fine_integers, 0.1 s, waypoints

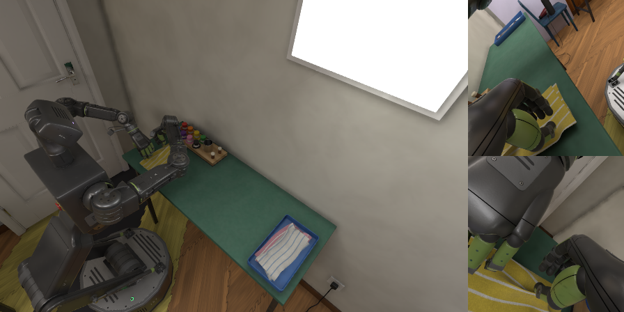R 490 152 58, 0 -4 -100, -5 100 -4, 18, tips 15 30 124, 21 62 125, 4 64 125, -13 66 122, -27 68 110. L 368 143 54, 1 -6 -100, 1 100 -6, 11, tips 16 -38 122, 21 -62 124, 4 -65 124, -12 -67 122, -28 -69 109. Base. Camera -56 -827 1076, 54 44 -72, 66 -75 5
48973,15171,5794,826,-31381,635,1785,1524,3040,12363,2095,6242,12497,437,6409,12510,-1254,6556,12193,-2712,6795,10964,36774,14347,5377,143,31326,-1002,1061,1615,-3792,12153,2087,-6212,12372,413,-6494,12426,-1231,-6694,12175,-2807,-6871,10934,0,0,0

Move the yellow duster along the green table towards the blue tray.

47934,15585,5794,879,-31364,804,1310,1573,3252,12295,2095,6226,12490,436,6536,12510,-1256,6609,12195,-2703,6778,10962,36641,14496,4777,147,31325,-1002,2200,1526,-2716,12475,2085,-6607,12561,413,-6681,12524,-1234,-6779,12175,-2799,-6855,10932,1,20,0
